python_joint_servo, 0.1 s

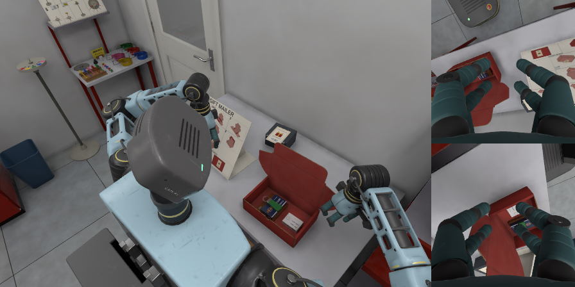R joints 60 54 -58 109 -99 95 78, 456 -210 224, 0 14 -99, -87 49 7, 34, tips 18 -25 132, 19 25 131, -19 25 131, -19 -25 131. L joints 79 70 -56 130 -76 106 127, 353 234 350, 1 -7 -100, 42 90 -6, 34, tips 18 25 131, 19 -24 131, -19 -25 131, -19 25 131. Torso joints 799. Base. Camera -68 -279 991, 47 54 -70, 69 -72 -8
right.servo_j([1.043, 0.950, -1.014, 1.895, -1.730, 1.660, 1.361])
right.gripper.move(0.034)
right.move_thumb(0.018, -0.025, 0.132)
right.move_index(0.019, 0.025, 0.131)
right.move_middle(-0.019, 0.025, 0.131)
right.move_ring(-0.019, -0.025, 0.131)
left.servo_j([1.371, 1.214, -0.976, 2.264, -1.328, 1.858, 2.210])
left.gripper.move(0.034)
left.move_thumb(0.018, 0.025, 0.131)
left.move_index(0.019, -0.024, 0.131)
left.move_middle(-0.019, -0.025, 0.131)
left.move_ring(-0.019, 0.025, 0.131)
torso.move(0.799)
base.move(0.000, 0.000, 0.000)

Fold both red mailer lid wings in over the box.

right.servo_j([1.127, 0.781, -1.033, 1.649, -1.740, 1.652, 0.961])
right.move_middle(-0.019, 0.026, 0.131)
left.servo_j([1.375, 1.062, -0.983, 2.094, -1.327, 1.771, 1.936])
left.move_index(0.019, -0.025, 0.131)
